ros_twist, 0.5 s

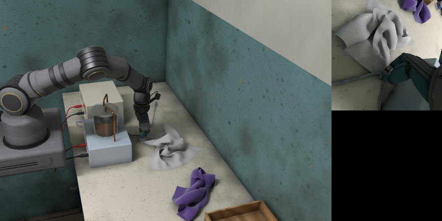R 482 95 22, -10 43 -90, 0 -90 -43, 0, tips 13 31 104, 14 45 105, 5 37 58. Base. Camera 178 -1083 836, 28 82 -50, 95 -30 4

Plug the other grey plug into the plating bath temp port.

twist: {linear: {x: -0.003, y: 0.005, z: 0.003}, angular: {x: 0.45, y: 0.07, z: 0.47}}
gripper: {position: 0.000}
thumb: {thumb_x: 0.000, thumb_y: 0.000, thumb_z: 0.000}
index: {index_x: 0.000, index_y: 0.000, index_z: 0.000}
middle: {middle_x: 0.000, middle_y: 0.000, middle_z: 0.002}
cmd_vel: {linear: {x: 0.000, y: 0.000}, angular: {z: 0.000}}
